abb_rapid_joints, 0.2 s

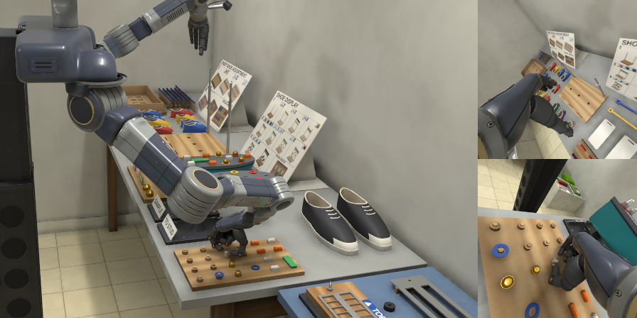R joints 45 61 -97 66 103 -88 -114, 409 -187 7, -4 4 -100, -69 72 6, 14, tips 17 27 106, 17 67 107, 6 44 74, -10 40 66, -21 39 60. L joints 56 100 -57 54 44 -104 53, 539 559 429, -1 0 -100, -34 -94 0, 96, tips 15 12 123, 21 -106 124, 4 -106 125, -13 -107 122, -28 -104 102. Torso joints 644. Base. Camera -42 -1451 753, 33 88 -33, 94 -33 6
T_ROB_R: MoveAbsJ [45.3,60.9,-96.5,65.8,103.1,-87.9,-114.2], vmax, fine, tool0;
T_ROB_R: g_MoveTo 13.6;
T_ROB_R: Set_thumb [17.1,26.6,106.1];
T_ROB_R: Set_index [17.3,67.0,107.4];
T_ROB_R: Set_middle [6.0,43.5,73.6];
T_ROB_R: Set_ring [-9.8,40.3,65.7];
T_ROB_R: Set_little [-21.1,38.7,59.9];
T_ROB_L: MoveAbsJ [56.2,100.1,-57.1,54.2,43.5,-103.7,53.3], vmax, fine, tool0;
T_ROB_L: g_MoveTo 96.0;
T_ROB_L: Set_thumb [15.1,12.0,123.1];
T_ROB_L: Set_index [21.1,-105.7,124.2];
T_ROB_L: Set_middle [4.0,-106.2,125.3];
T_ROB_L: Set_ring [-12.5,-106.9,121.5];
T_ROB_L: Set_little [-28.1,-104.4,102.2];
Set_torso [643.9];
Set_base [0.0,0.0,0.0];

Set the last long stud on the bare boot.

T_ROB_R: MoveAbsJ [44.9,60.0,-96.7,64.6,102.5,-87.5,-115.0], vmax, fine, tool0;
T_ROB_R: Set_thumb [16.7,26.2,106.1];
T_ROB_R: Set_index [16.9,67.4,107.8];
T_ROB_R: Set_middle [5.7,43.8,73.7];
T_ROB_R: Set_ring [-9.9,40.2,65.7];
T_ROB_R: Set_little [-20.8,38.6,59.9];
